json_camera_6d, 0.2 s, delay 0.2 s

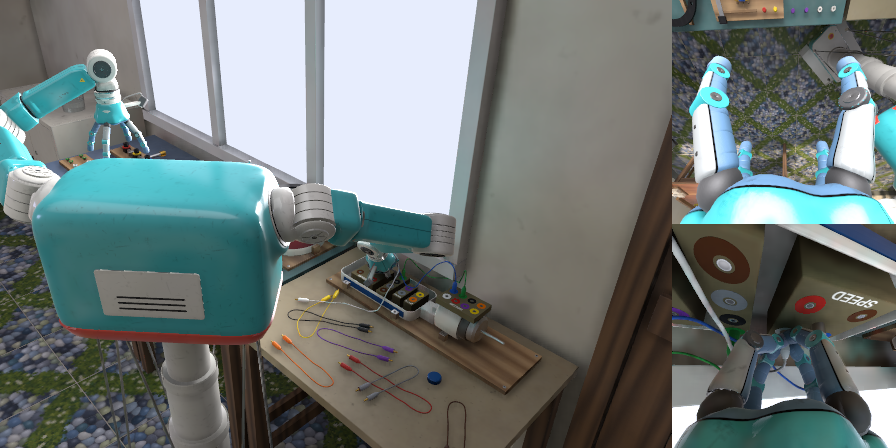R 149 138 1706, 23 44 87, -36 -79 50, 3, tips 0 -2 119, 6 0 121, 0 14 121, -12 0 120. L -568 -198 1462, -1 86 51, 100 4 -4, 126, tips 0 73 123, 73 0 123, 0 -73 123, -73 0 123. Base. Camera 1046, 2 -86 -50
{"right": {"position": [0.149, 0.138, 1.706], "rotation": [-0.902, 0.432, 0.021, -0.364, -0.785, 0.501], "gripper": 0.003, "thumb": [0.000, -0.002, 0.119], "index": [0.006, 0.000, 0.121], "middle": [0.000, 0.014, 0.121], "ring": [-0.012, 0.000, 0.120]}, "left": {"position": [-0.568, -0.198, 1.462], "rotation": [0.053, -0.507, 0.860, 0.999, 0.038, -0.039], "gripper": 0.126, "thumb": [0.000, 0.073, 0.123], "index": [0.073, 0.000, 0.123], "middle": [0.000, -0.073, 0.123], "ring": [-0.073, 0.000, 0.123]}, "base": [0.000, 0.000, 0.000]}

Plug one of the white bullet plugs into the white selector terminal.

{"right": {"position": [0.150, 0.139, 1.706], "rotation": [-0.905, 0.425, 0.009, -0.361, -0.781, 0.510], "gripper": 0.000, "thumb": [0.000, 0.023, 0.096], "index": [-0.031, 0.000, 0.079], "middle": [0.000, -0.023, 0.086], "ring": [0.023, 0.000, 0.086]}, "left": {"position": [-0.566, -0.199, 1.465], "rotation": [0.053, -0.504, 0.862, 0.998, 0.040, -0.038], "gripper": 0.126, "thumb": [0.000, 0.073, 0.123], "index": [0.073, 0.000, 0.123], "middle": [0.000, -0.073, 0.123], "ring": [-0.073, 0.000, 0.123]}, "base": [0.000, 0.000, 0.000]}
